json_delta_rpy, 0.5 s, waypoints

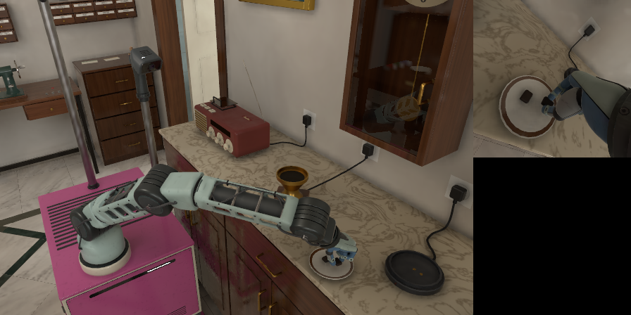R 959 430 39, -1 1 -100, 13 99 1, 5, tips 13 27 104, 13 53 105, 6 38 53, -9 35 47, -18 35 43. Camera 1435 -144 755, -76 44 -49, 52 85 -4

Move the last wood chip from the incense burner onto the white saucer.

{"arm": {"position": {"x": 0.0, "y": 1.0, "z": -10.2}, "rotation": {"roll": -0.1, "pitch": 0.0, "yaw": 1.1}, "grip": 0.00, "thumb": {"thumb_x": 1.2, "thumb_y": 11.3, "thumb_z": -3.8}, "index": {"index_x": 1.9, "index_y": -11.2, "index_z": -3.2}, "middle": {"middle_x": 0.0, "middle_y": -0.5, "middle_z": 0.7}, "ring": {"ring_x": 0.3, "ring_y": -0.2, "ring_z": 0.2}, "little": {"little_x": 0.6, "little_y": -0.8, "little_z": 0.6}}}
